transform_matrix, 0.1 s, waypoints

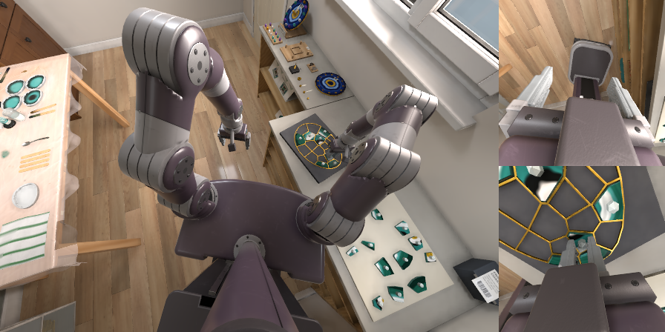R 430 -346 808, -1 1 -100, 20 -98 -1, 21. L 327 126 964, 0 0 -100, 0 -100 0, 94. Base. Camera -2 8 1590, 36 6 -93, 17 -99 0
right matrix: 0.981 0.195 -0.011 0.430 0.195 -0.981 0.006 -0.346 -0.009 -0.008 -1.000 0.808; gripper: 0.021
left matrix: 1.000 0.000 -0.002 0.327 0.000 -1.000 0.001 0.126 -0.002 -0.001 -1.000 0.964; gripper: 0.094
base: 0.000 0.000 0.000

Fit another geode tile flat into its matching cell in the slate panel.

right matrix: 0.979 0.203 -0.010 0.388 0.203 -0.979 0.004 -0.354 -0.009 -0.006 -1.000 0.836
left matrix: 1.000 0.000 -0.001 0.326 0.000 -1.000 0.000 0.125 -0.001 0.000 -1.000 0.964
base: 0.000 0.000 0.001
